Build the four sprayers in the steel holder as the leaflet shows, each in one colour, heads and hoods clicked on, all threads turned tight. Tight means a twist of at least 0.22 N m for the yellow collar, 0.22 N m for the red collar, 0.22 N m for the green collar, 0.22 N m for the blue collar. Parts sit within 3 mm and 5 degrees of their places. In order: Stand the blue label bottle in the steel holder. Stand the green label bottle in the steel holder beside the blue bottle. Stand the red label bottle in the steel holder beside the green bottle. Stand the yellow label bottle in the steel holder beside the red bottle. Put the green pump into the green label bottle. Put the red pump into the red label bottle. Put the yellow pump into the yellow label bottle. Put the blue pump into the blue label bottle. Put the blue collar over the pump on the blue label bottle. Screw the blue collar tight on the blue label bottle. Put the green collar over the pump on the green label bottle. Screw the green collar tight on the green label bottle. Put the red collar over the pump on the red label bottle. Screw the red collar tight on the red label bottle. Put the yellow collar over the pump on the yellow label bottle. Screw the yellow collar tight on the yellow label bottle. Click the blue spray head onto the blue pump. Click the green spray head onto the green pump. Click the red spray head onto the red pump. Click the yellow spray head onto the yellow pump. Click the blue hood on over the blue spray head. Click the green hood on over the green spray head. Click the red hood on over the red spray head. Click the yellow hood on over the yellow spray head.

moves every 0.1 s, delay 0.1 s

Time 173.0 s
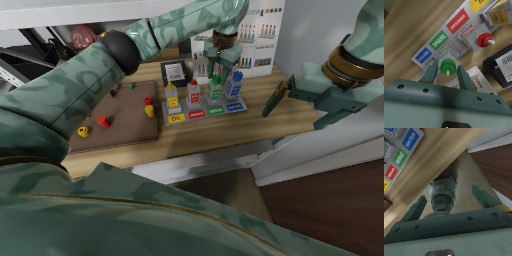C560 R561565293500600500595500469110e620512251 L522582350500600500418500557047e457543324 E518560

L500499499499450501500
L500499499499450500500
L500499500500451500500
L500500500500451501500
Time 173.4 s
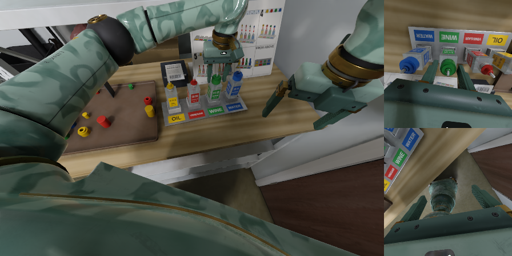C560 R561565293500600500595500469110e620512251 L522582350500600500401500484047e455537324 E518560

L500500499500450501500
L500499499500450501500
L499499499499450500500
L499499499499450500500
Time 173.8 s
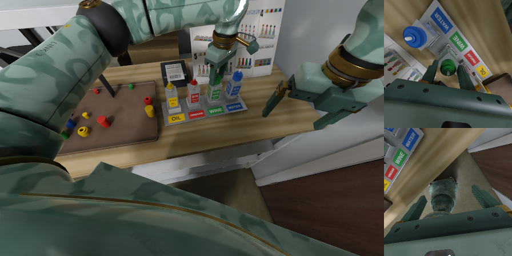C560 R561565293500600500595500469110e620512252 L522582350500600500441500420047e455531324 E518560

L500499500500450501500
L500499500500450501500
L500499499500450500500
L500499499499450500500
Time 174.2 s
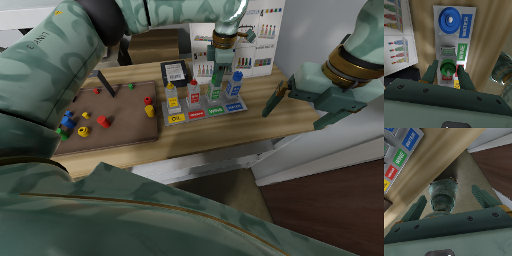C560 R561565293500600500595500469110e620512252 L522582350500600500514500401047e455525324 E518560

L499500500499451501500
L500500499500451501500
L500499499500450500500
L500499499500450500500
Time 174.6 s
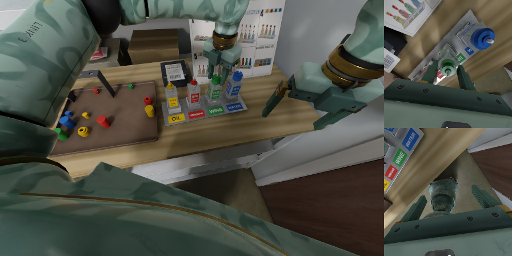C560 R561566293500600500595500469110e620512251 L522582350500600500579500439047e456520323 E518560

L499499500500452501500
L500499500500461500500
L500499499500476500480
L499500499500507500500
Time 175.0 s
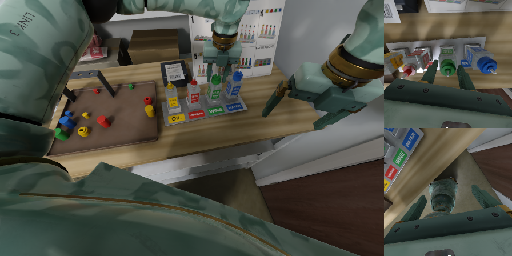C560 R561565293500600500595500469110e620512252 L522582350500600500600500499046e457515322 E518560

L500499500500536499500
L500499499500548499500
L500500499500550499500e497511503
L501500499500550499500
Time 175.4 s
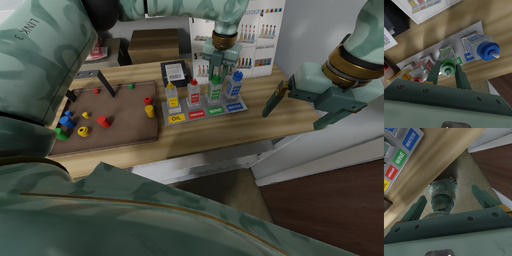C560 R561565293500600500595500469110e621512251 L522582350500600500586500449035e456518323 E518560

L501500499500550499500
L501499499500550499500
L501499499500550499500
L500500499499550499500
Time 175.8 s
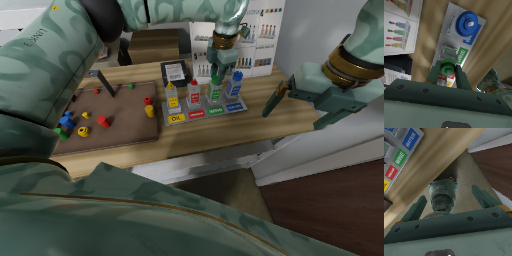C560 R561565293500600500595500469110e621512251 L522582350499600501526501404035e455524324 E518560

L500500499499550499500
L500500499499550499500
L500500499500550499500
L500500498500550499500
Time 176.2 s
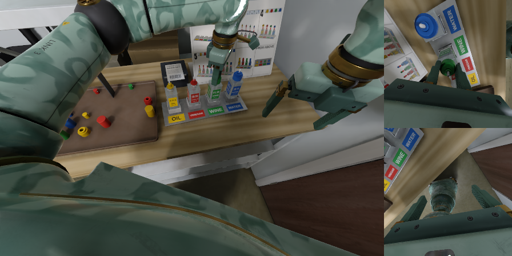C560 R561565293500600500595500469110e620512251 L522583350499600500451500413035e455530324 E518560

L500499499499549499500
L500499499499549499500
L500500499500550499500
L500500499500550499500
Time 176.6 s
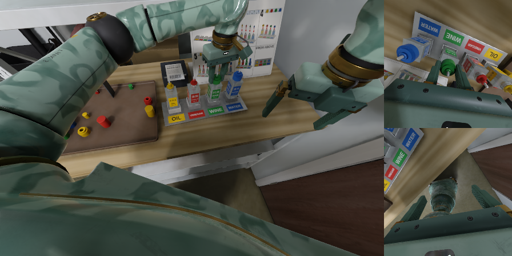C560 R561565293500600500595500469110e620512251 L522583350499600500404499471035e455536324 E518560

L500500499500550499500
L501500499500550499500
L501500499500548499500
L500500499500540499500
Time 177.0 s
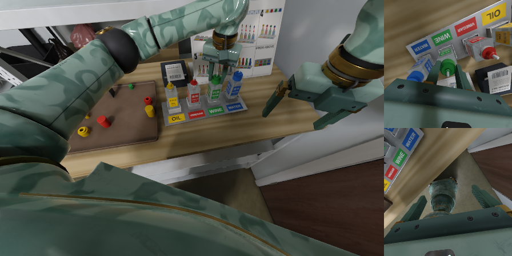C560 R561565293500600500595500469110e621512251 L522583350499600500411499545035e457542324 E518560

L500500499500530499500
L500499499500516499500
L500499499
hold
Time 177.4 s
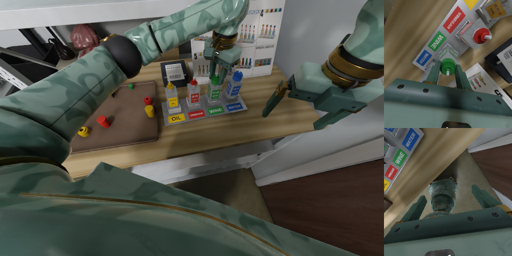C560 R561566293500600500595500469110e620512251 L522583350499600500432499573035e457545323 E518560

hold
L500499499500502500516
hold
hold
hold
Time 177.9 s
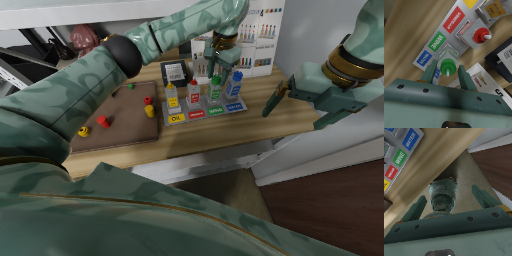C560 R561565293500600500595500469110e620512252 L522583350499600500433499574051e457545323 E518560

L500496500
L500490500
L497478499500495500500
L491466499499487500500
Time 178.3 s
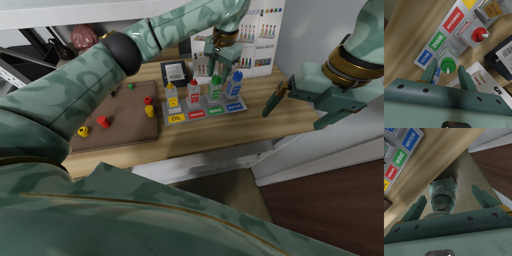C560 R561566293500600500595500469110e620512251 L522580350500600500432500573051e457543323 E518560

L478462499500478500500
L460468499500470500500
L446479498499465500500
L440492498499463501500
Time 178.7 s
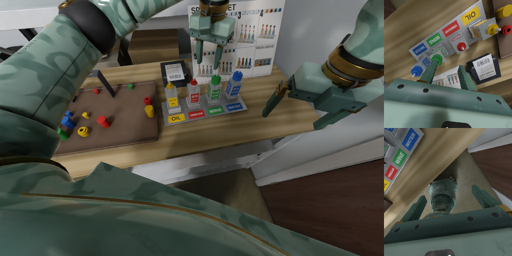C560 R561566293500600500595500469110e620513252 L509565350500600501410500543051e447531325 E518560

L439502498499463501500
L439509498499463501500
L440516498499462501500
L441521498499462500500
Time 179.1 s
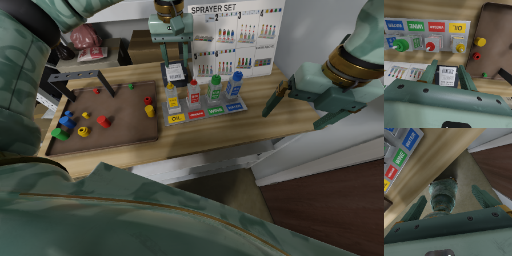C560 R561566293500600500595500469110e620513251 L483567349500600501401500487051e420526322 E518560

L444527498499463500500
L448532498499463501500
L454537498499464501500
L462542498499465500500
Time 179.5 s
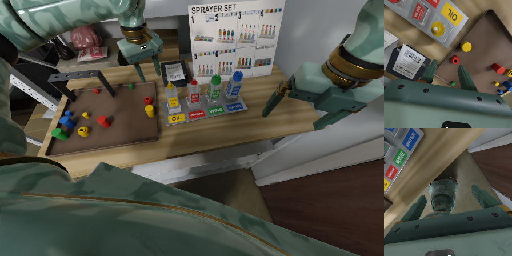C560 R561565293500600500595500469110e621513251 L459580348501600501424501435051e399531312 E518560

L473541499500470501500
L485533499500478501500
L494522499500487500500
L498512499500494500500
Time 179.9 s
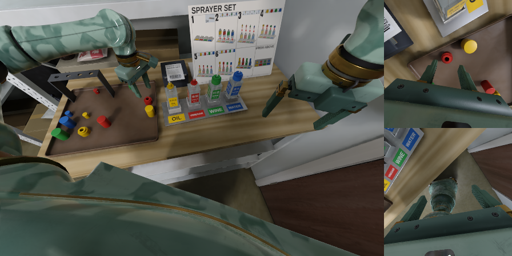C560 R561565293500600500595500469110e621512251 L449596347500600500456500410051e390537306 E518560

L500505500
L500502500
hold
hold
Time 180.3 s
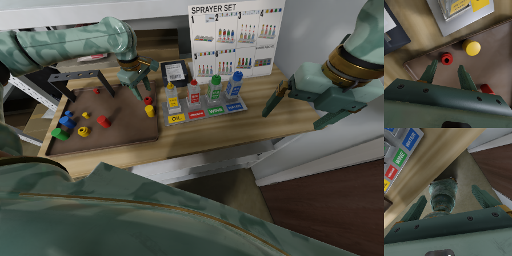C560 R561565293500600500595500469110e620512251 L448599347500600500459500409051e390538305 E518560

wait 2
L501503501500499500500
L502508502501498500500
L501516501
L500523500
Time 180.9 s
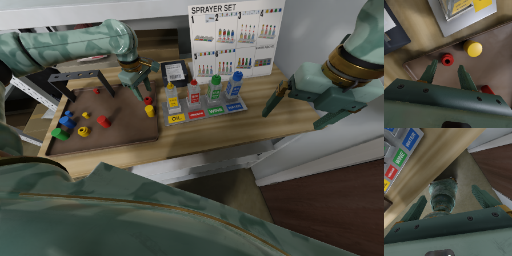C560 R561565293500600500595500469110e620512252 L449601348500600501460501408051e390539306 E518560

L500520500
L500513499
L500508499500500500500
L500505500
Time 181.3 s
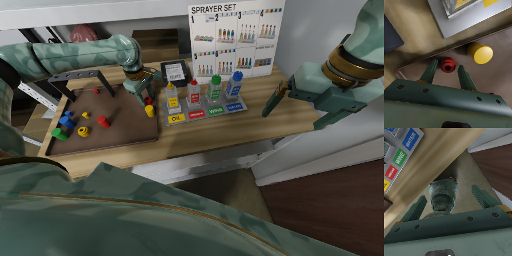C560 R561565293500600500595500469110e621512251 L449609348500600501460501408051e391542306 E518560

L500502500
hold
L500500499500500500460
L500500499500500500460
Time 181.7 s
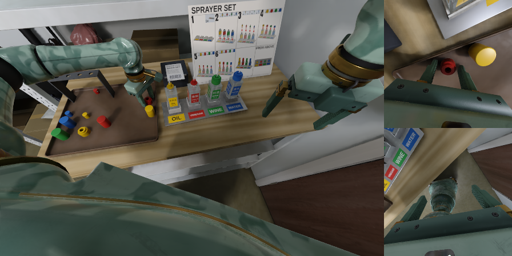C560 R561565293500600500595500469110e621512251 L449611348500600501460500408051e391543306 E518560

L500500500500500500466
hold
hold
hold
L500495499
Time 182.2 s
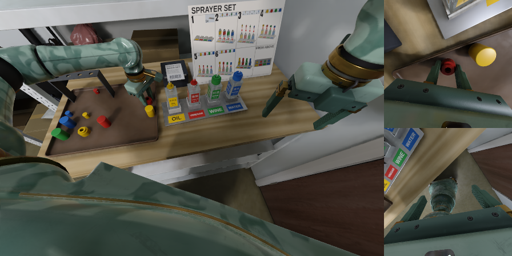C560 R561565293500600500595500469110e620512252 L449611348500600501460500408035e391543306 E518560

L500490499
L500481500
L500471500500498500500
L503458499500491500500
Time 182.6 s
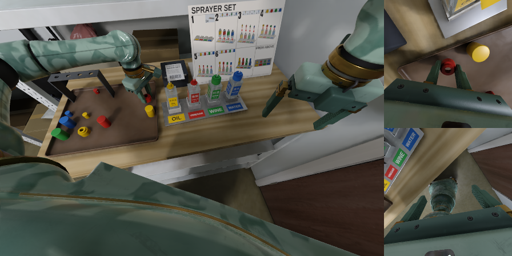C560 R561565293500600500595500469110e621512252 L449604348500600501460501408035e391541306 E518560

L508448499499483500500
L518446498499476501500
L530449497499472501500e520469515
L541455497499471500500
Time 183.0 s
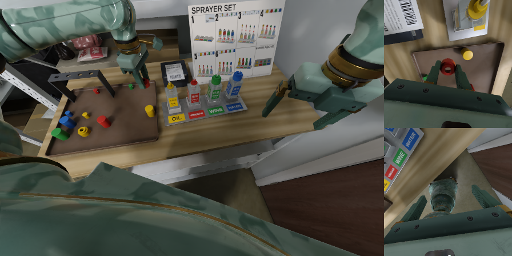C560 R561565293500600500595500469110e621512252 L455582348500600501489501401035e393533308 E518560

L548462497499470500500
L553471496499470500500
L556478495500470500500
L558487495500471500500
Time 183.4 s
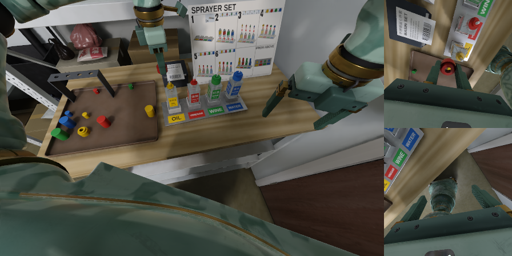C560 R561565293500600500595500469110e620512252 L477567346500600500534500406035e409518316 E518560

L555495495500473500500
L543503496501479499500
L528509497501485499500
L514509498500492499500
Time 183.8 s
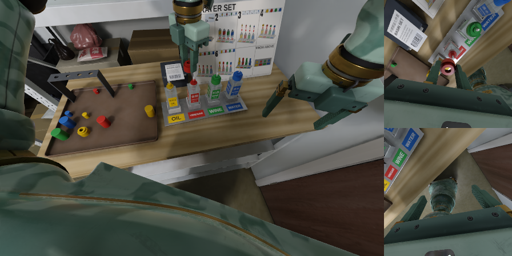C560 R561565293500600500595500469110e620512252 L498566345499600500566501425035e429511321 E518560

L505507499500497499500
hold
hold
hold
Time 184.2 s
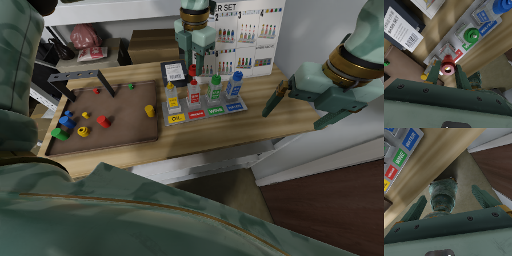C560 R561565293500600500595500469110e620512251 L501568345500600501570500428035e432512322 E518560

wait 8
L500504499
L500509499
L500513499
L500516499
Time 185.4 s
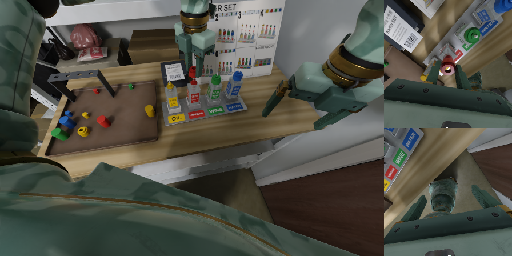C560 R561565293500600500595500469110e620512251 L501571344500600500570500428035e432513322 E518560

L500517500
L500516500
L499512499
L499507499
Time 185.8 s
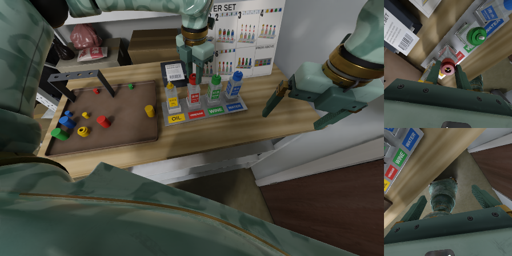C560 R561565293500600500595500469110e620512251 L501578344500600500569500428035e432517323 E518560

L500503499
hold
hold
L500501500499522499500
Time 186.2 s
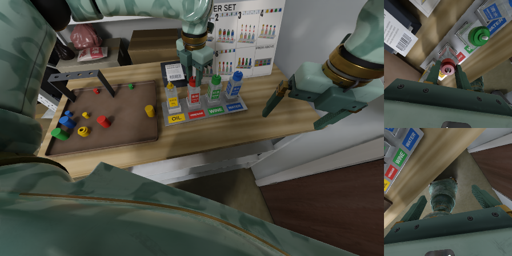C560 R561565293500600500595500469110e620512252 L501580345500600501570501428035e432518323 E518560

L500501500500544499500
L500501499500551499500
L500501499500552499500
L500501499500552499500
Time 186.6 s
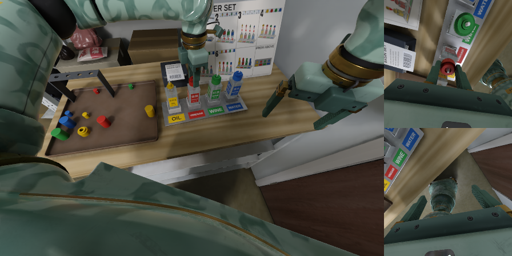C560 R561565293500600500595500469110e621512252 L501580345500600501524501403035e431523324 E518560

L500501499500552499500
L500501499500552500500
L500501499500552500500
L500501499500552499500
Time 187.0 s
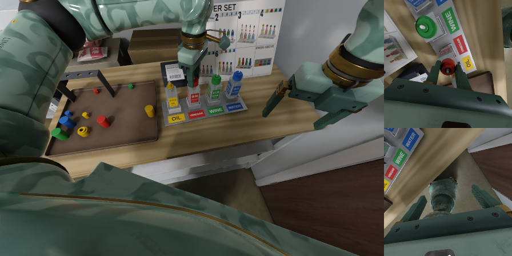C560 R561565293500600500595500469110e620512251 L501580344501600500448501415035e431530325 E518560

L500501499500552499500
L500500499500553499500
L500500500500553499500
L501500500501552499500
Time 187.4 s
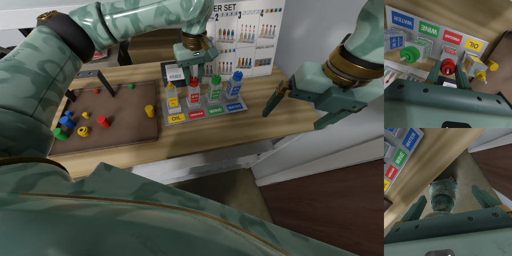C560 R561565293500600500595500469110e620512251 L501580344500600499402500478035e432536325 E518560

L501500499501551499500
L500500499500551499500
L500500499500552499500e505520498
L501500499500552499500
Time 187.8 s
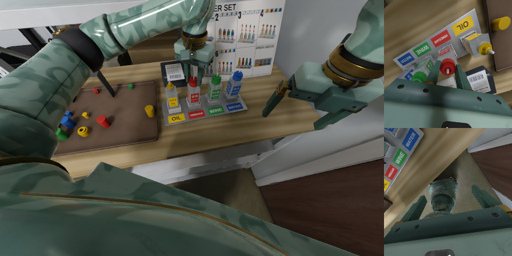C560 R561565293500600500595500469110e620512251 L500580344499600500416500554035e434543325 E518560

L501500500500551499500e503511498
L500500499500551498500e500503499
L500500499500551499500
L500500499500551499500
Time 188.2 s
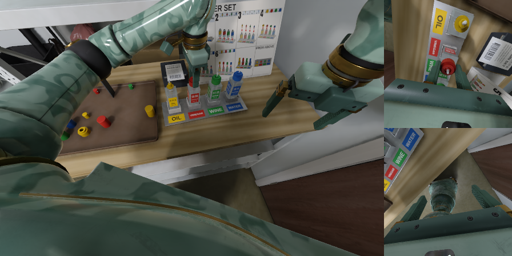C560 R561565293500600500595500469110e620512251 L501581345499600500480499598035e435548324 E518560

L500500499499550499500
L500500499500541500500
L500500499500529500500
L500500500500515500500
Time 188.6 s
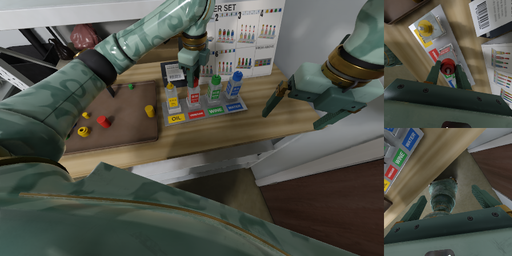C560 R561566293500600500595500469110e620512251 L501581344500600501550500586035e437553323 E518560

hold
hold
L500500499499477500511
L500500499499455500500
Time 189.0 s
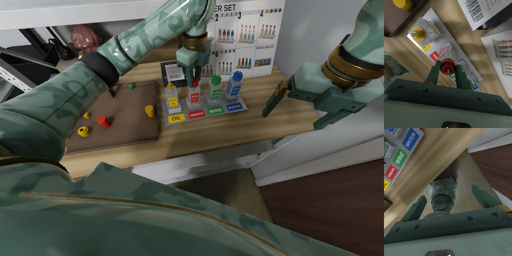C560 R561566293500600500595500469110e620512252 L501581345499600501562500579035e438554323 E518560

L499500500500448501500
L499499500500447501500e494486503
L500499499500447500500
L500500499500447500500
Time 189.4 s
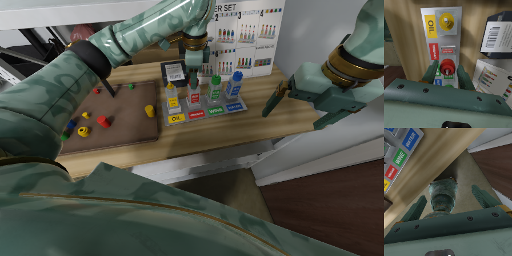C560 R561565293500600500595500469110e620512252 L501581345499600500491500600046e435547324 E518560

L500499500500447500500
L500499499499448500500
L500499499499448501500
L500499500500448501500
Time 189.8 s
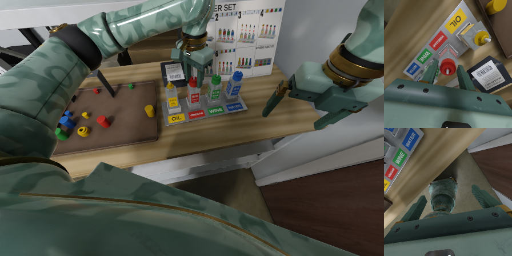C560 R561565293500600500595500469110e620512251 L501581344500600499421500561046e433540325 E518560

L500499500500448501500
L499500499500447500500
L500500499500447500500
L500499500500448501500
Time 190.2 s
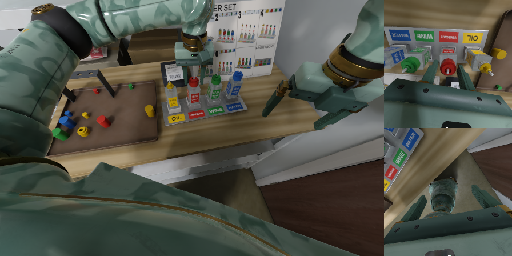C560 R561565293500600500595500469110e620512251 L501581344500600500401500485046e431532325 E518560

L500499500499448501500
L500499499499447500500
L500500499500447501500
L499500499500450501500
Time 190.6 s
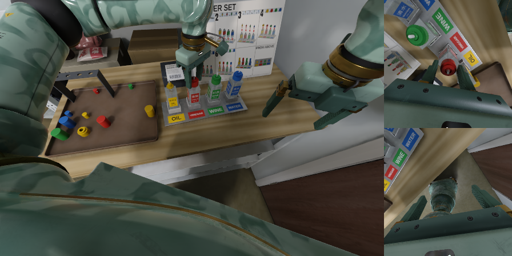C560 R561565292500600500595500469110e620512251 L501581344501600500444500417046e431525324 E518560

L500499499500459500500
L500499500500474500481
L500499500500507500500
L500500499500538500500
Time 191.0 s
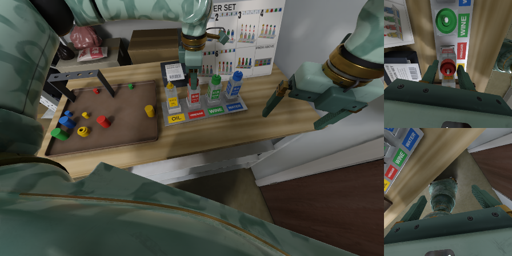C560 R561565293500600500595500469110e620512251 L501581344500600501501501400041e432520324 E518560

L500500499500551499500
L500500499500554499500
L500500499500554500500
L500500499500553500500
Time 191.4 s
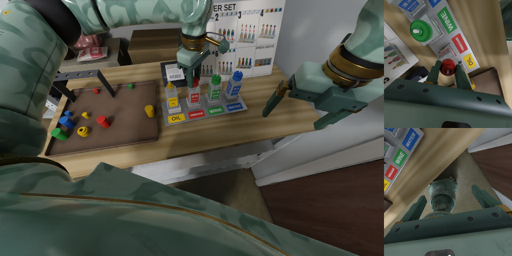C560 R561565292500600500595500469110e621512251 L501581344501600500437500422035e431526324 E518560

L500500499500552499500
L500500500500552499500
L500500500500553499500
L500499499500553499500
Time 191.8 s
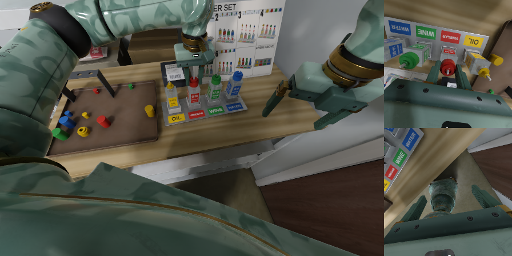C560 R561565292500600500595500469110e621512251 L501581344500600499400500492035e432533325 E518560

L500499499500553498500
L500500499500552498500
L500500499500552499500
L501500499500553499500e505520498
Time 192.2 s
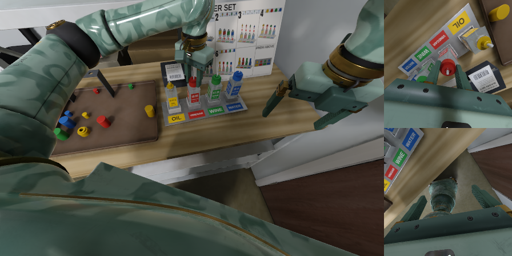C560 R561565292500600500595500469110e621512251 L501581344500600499426500567035e433540325 E518560

L501500499500553499500
L500500499500553499500
L500500499500553499500
L500500499500550499500
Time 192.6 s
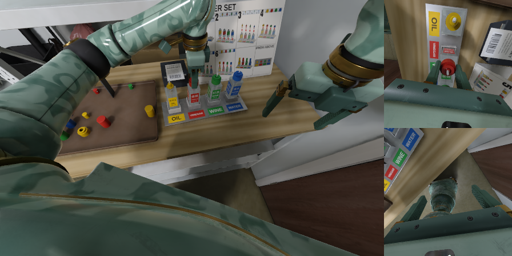C560 R561565293500600500595500469110e620512251 L501581344499600500499500600035e435548324 E518560

L500499499500541499500
L500499500500530500500
L500500500500516500500
L500500499
